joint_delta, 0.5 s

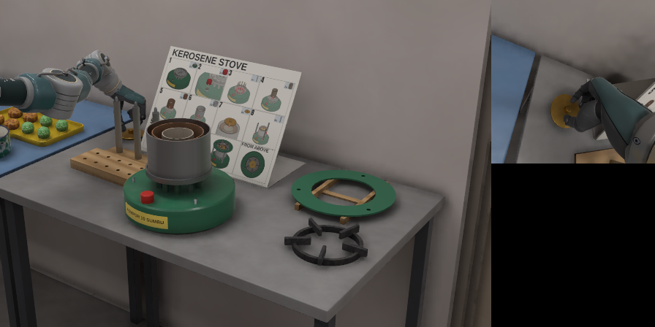R joints 72 4 -73 40 35 -67 64, 764 -32 34, 0 0 -100, 93 -36 0, 17, tips 15 25 125, 16 69 126, 6 43 75, -10 40 66, -22 39 60. Torso joints 618. Base. Camera -745 -1508 840, 75 53 -40, 58 -81 1

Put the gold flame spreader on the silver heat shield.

R495496499490497510501500t500501499i500500500m500501500r500500500l500500501
